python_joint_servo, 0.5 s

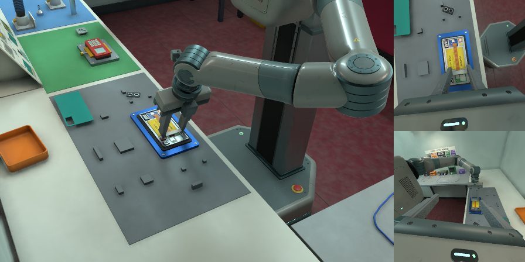R joints 50 34 -15 117 -61 89 -10, 468 -100 341, -21 91 -37, 96 11 -27, 128. L joints 77 60 -89 117 -88 66 -37, 517 237 35, 0 -37 -93, -100 0 0, 46. Torso joints 660. Base. Camera 934 1023 754, -41 -66 -63, -86 51 4
right.servo_j([0.880, 0.588, -0.261, 2.041, -1.067, 1.546, -0.172])
right.gripper.move(0.128)
left.servo_j([1.341, 1.053, -1.552, 2.039, -1.533, 1.144, -0.639])
left.gripper.move(0.046)
torso.move(0.660)
base.move(0.000, 0.000, 0.000)

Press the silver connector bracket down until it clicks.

left.servo_j([1.343, 1.055, -1.550, 2.039, -1.528, 1.148, -0.640])
left.gripper.move(0.061)
